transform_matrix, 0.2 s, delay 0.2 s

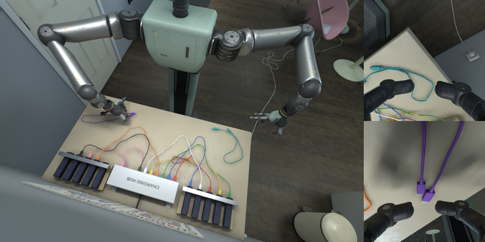R 333 -251 39, -30 30 -90, -79 -61 6, 25, tips 0 -22 129, 23 99 132, 0 21 131, -23 103 129. L 258 568 137, 19 -14 -97, 63 78 1, 25, tips 0 22 129, 23 -103 129, 0 -20 131, -23 -100 131. Base. Camera 764 182 966, -46 -8 -89, -26 96 5
right matrix: 0.531 -0.791 -0.304 0.333 -0.734 -0.609 0.300 -0.251 -0.423 0.064 -0.904 0.039; gripper: 0.025; thumb: 0.000 -0.022 0.129; index: 0.023 0.099 0.132; middle: 0.000 0.021 0.131; ring: -0.023 0.103 0.129
left matrix: -0.755 0.627 0.193 0.258 0.610 0.779 -0.144 0.568 -0.241 0.009 -0.971 0.137; gripper: 0.025; thumb: 0.000 0.022 0.129; index: 0.023 -0.103 0.129; middle: 0.000 -0.020 0.131; ring: -0.023 -0.100 0.131
base: 0.000 0.000 0.000

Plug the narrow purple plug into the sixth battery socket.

right matrix: 0.528 -0.797 -0.295 0.333 -0.738 -0.602 0.304 -0.249 -0.420 0.057 -0.906 0.026; gripper: 0.023; thumb: 0.000 -0.021 0.129; index: 0.023 0.102 0.129; middle: 0.000 0.020 0.131
left matrix: -0.755 0.627 0.193 0.258 0.610 0.779 -0.146 0.568 -0.242 0.008 -0.970 0.137; ring: -0.023 -0.103 0.128
